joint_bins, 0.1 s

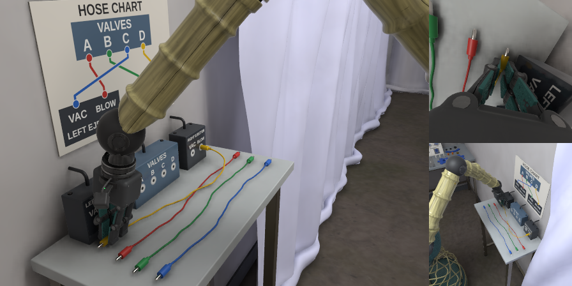R joints 142 -12 18 98 -12 -31 -57, 782 42 924, 22 1 -97, 97 -3 22, 12. Torso joints 556. Camera 305 540 1384, 40 -83 -38, -91 -42 -2

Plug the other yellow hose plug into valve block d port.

134 127 128 131 133 125 129 0 128
